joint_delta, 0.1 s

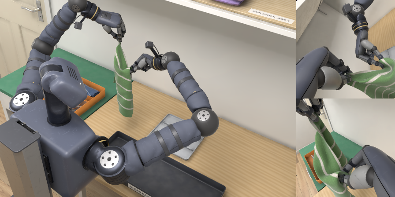R joints 113 35 -93 94 135 -46 31, 488 44 385, -45 59 -67, 80 61 0, 0, tips 14 39 125, 17 52 126, 6 45 62, -10 43 56, -22 42 51. L joints 106 39 -46 97 95 -88 -5, 493 119 511, 41 -9 -91, -38 89 -26, 0, tips 14 -42 125, 21 -52 126, 4 -47 125, -13 -47 122, -28 -49 109. Torso joints 620. Camera -444 -703 1183, 64 45 -62, 60 -80 5

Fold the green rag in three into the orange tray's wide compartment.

R499500500500499498497501t505536482i507465480m500499501r500500500l500500500 L501500500498501499499501t505466483i498521490m501507496r500500500l500500500
